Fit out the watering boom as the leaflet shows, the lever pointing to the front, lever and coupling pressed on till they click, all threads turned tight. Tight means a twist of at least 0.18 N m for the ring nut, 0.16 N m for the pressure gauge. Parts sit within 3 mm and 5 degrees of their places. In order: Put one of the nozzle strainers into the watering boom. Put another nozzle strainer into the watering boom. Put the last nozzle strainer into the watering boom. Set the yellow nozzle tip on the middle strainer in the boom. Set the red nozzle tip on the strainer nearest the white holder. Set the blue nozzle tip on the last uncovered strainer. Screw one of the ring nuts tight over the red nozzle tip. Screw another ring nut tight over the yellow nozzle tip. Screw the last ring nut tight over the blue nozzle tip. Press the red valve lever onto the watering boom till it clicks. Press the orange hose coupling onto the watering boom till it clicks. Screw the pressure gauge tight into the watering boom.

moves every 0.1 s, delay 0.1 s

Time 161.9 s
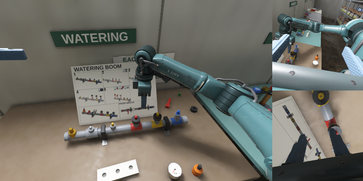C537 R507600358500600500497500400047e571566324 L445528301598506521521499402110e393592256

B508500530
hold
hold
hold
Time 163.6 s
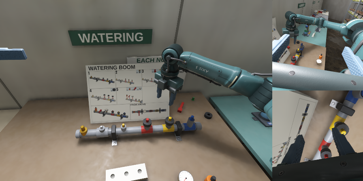C537 R534601363500600500571500429058e592558317 L445528301598506521521499402110e393592256

R554518509499453500500
R553518509500454500500
R553518509500454500500
R553519509500453500500
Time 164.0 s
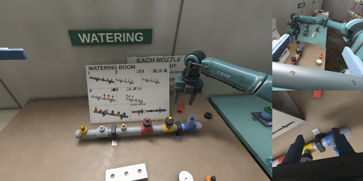C537 R557608367500600500599500489058e604557308 L445528301598506521521499402110e393592256

R553520509500453500500
R552521508500454500500
R551522508500454500500
R545522508500458500500
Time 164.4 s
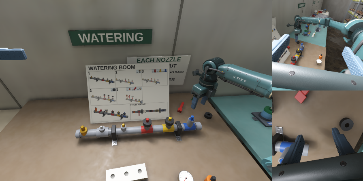C537 R582618371499600500581501559058e611558301 L445528301598506521521499402110e393592256

R539521507500463499500
R528520505500470499500
R519518503500476500500
R509511502500486500500
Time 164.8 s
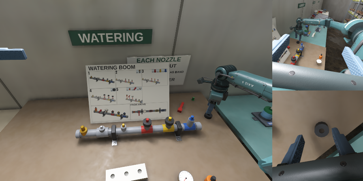C537 R596626373500600500547500588058e611559301 L445528301598506521521499402110e393592256

hold
R500500500
hold
hold
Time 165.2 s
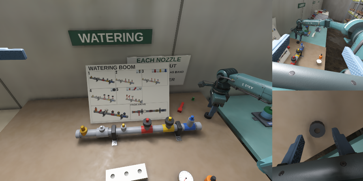C537 R598629374500600500535500594058e611560301 L445528301598506521521499402110e393592256

hold
R501507499
R501514499
R501518499
R500517499
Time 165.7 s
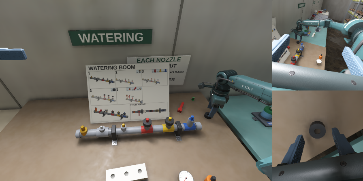C537 R598631373500600500536500593058e610561301 L445528301598506521521499402110e393592256

R500516499
R500514500
R500508500
hold
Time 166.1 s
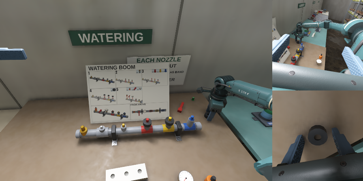C537 R598639373500600500536500593058e609563302 L445528301598506521521499402110e393592256

R500500500
hold
R500500500500500500475
hold
hold
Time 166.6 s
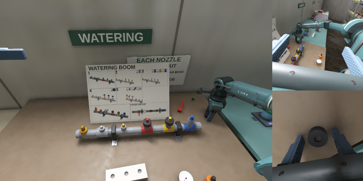C537 R598639373500600500536500593049e609563302 L445528301598506521521499402110e393592256

hold
hold
hold
R500499500500499500495
R500492500500496501500
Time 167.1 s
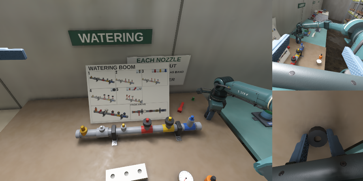C537 R598639373500600500535500594037e609563302 L445528301598506521521499402110e393592256

R499484500500491501500
R496478498500483500500
R492476496500475500500
R486473494500467500500
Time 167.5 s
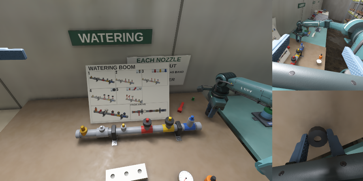C537 R597632373500600500518500598037e610561301 L445528301598506521521499402110e393592256

R482470492499462500500
R478468489499458500500
R475467488499455501500
R472469487499454501500
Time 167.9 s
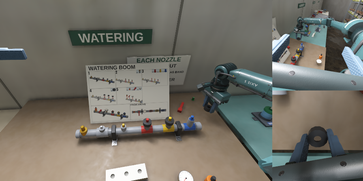C537 R589619369500600500462500592037e613557298 L445528301598506521521499402110e393592256

R471471487499455500500
R469473486499455500500
R468476485499455500500
R466481484499454500500
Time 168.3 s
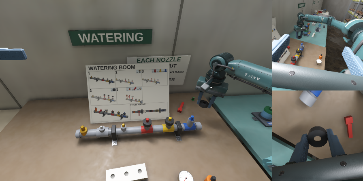C537 R577607363500600500413500550037e614554298 L445528301598506521521499402110e393592256

R465485483499455500500
R468492483499460501500
R472499484499465501500
R482507487500472500500
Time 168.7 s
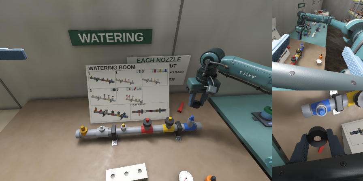C537 R563602356500600500401500490037e613554300 L445528301598506521521499402110e393592256

R490512490500478500500e501499499
R497509495500488501500
hold
R500500500500500500500
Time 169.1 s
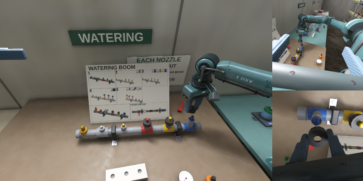C537 R559605352500600500407500464037e613554300 L445528301598506521521499402110e393592256

R500500500
R500500499
R501501494
R503502490
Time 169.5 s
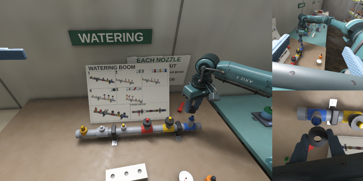C537 R560605351500600500407500464037e613554299 L445528301598506521521499402110e393592256

R503504489
R503506491
R502509494
R501510498
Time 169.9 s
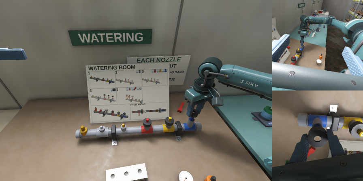C537 R561607348500600500407500464037e615553297 L445528301598506521521499402110e393592256

R500512500
R500513500
R500513500
R500512500
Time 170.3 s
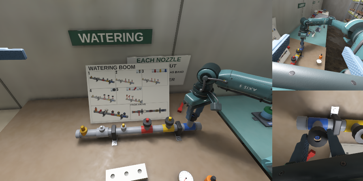C537 R561612348500600500407500465037e615554297 L445528301598506521521499402110e393592256

R500511500
R500509500
R500505500
R500503500500504500500
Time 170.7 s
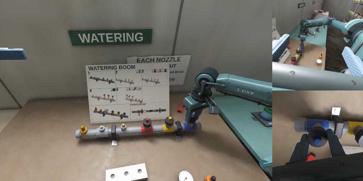C537 R561616348500600500407500465037e615555297 L445528301598506521521500402110e393592256

R500503500500523500500
R500503500500544500500
R500503499500555500500
R499503499500558500500
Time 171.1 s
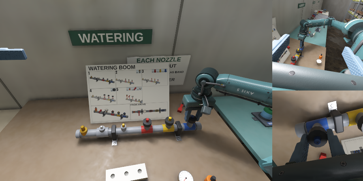C537 R561616348500600500400500505037e615556297 L445528301598506521521500402110e393592256

R499503500500559500500
R499503500500559500500
R499503500500558500500
R499503500500558500500e500499500
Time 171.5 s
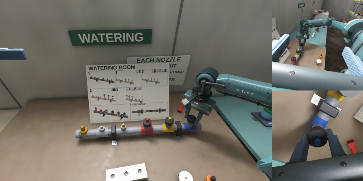C537 R561616348500600500445500583037e615557297 L445528301598506521521500402110e393592256

R499503500500559500500
R499503500500558500500
R499503500500558500500
R499503500500558499500
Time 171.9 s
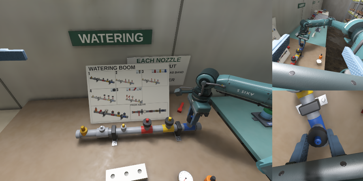C537 R561617348499600500525500597037e615557296 L445529301598506521521500402110e393592256

R499503500500559499500
R499503500500559500500
R499503501501559500500
R499503501501559500500e500500500
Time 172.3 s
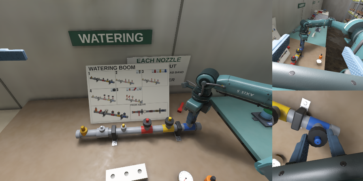C537 R561617348499600500583501555037e615558296 L445529301598506521521500402110e393592256

R499503501501558500500
R499503501500558499500
R499503501500558499500
R499503501500558500500
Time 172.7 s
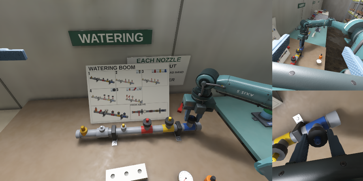C537 R561617348500600500597500476037e615558296 L445529301598506521521500402110e393592256

R499503501500559500500
R500503501500559500500e500498501
R500503501500559500500
R500503500500558499500
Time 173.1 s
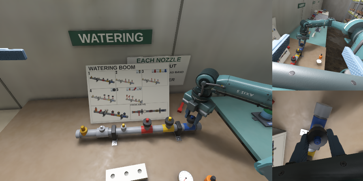C537 R561616348500600500547500411037e615558296 L445528301598506521521500402110e393592256

R500503500500558499500
R500503500500555499500
R500503500500535500500
R500503500500514500500
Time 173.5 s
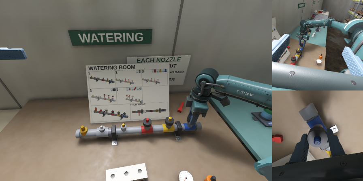C537 R561616348500600500468500405037e615558296 L445528301598506521521500402110e393592256

hold
hold
R500503500500500500510
hold
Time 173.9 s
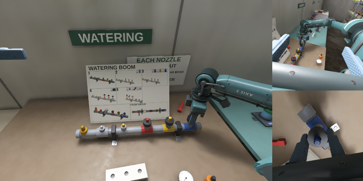C537 R561616348500600500466500406038e615558296 L445528301598506521521500402110e393592256

hold
hold
R499499500500496500500
R500499500500477500500
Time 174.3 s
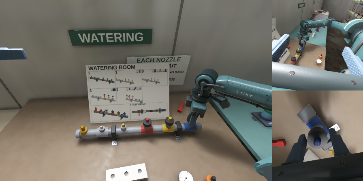C537 R561617348500600500467500406047e615558296 L445528301598506521521499402110e393592256

R500500500500456500500
R500500500500445500500
R500500500500443500500
R500499500500442500500
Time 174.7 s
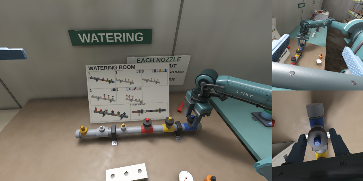C537 R561617348500600500538500407047e615558296 L445528301598506521521499402110e393592256

R500499500500442500500
R500500500500442500500
R500500500499442500500e500496501
R500500500499442500500
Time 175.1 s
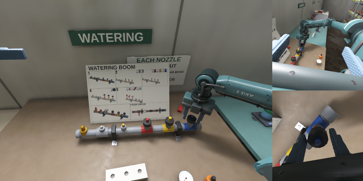C537 R561617348500600501590500457047e615558296 L445528301598506521521499402110e393592256

R500500500500443501500
R500500500500442501500
R500500500500442500500
R500500500500442500500
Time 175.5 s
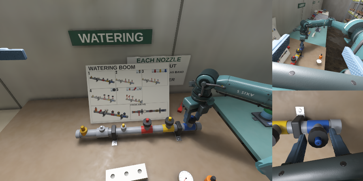C537 R561617348499600500593501538047e615557296 L445528301598506521521499402110e393592256

R500500500500442500500
R500500500500442500500
R500499500500443500500
R500499500499442500500
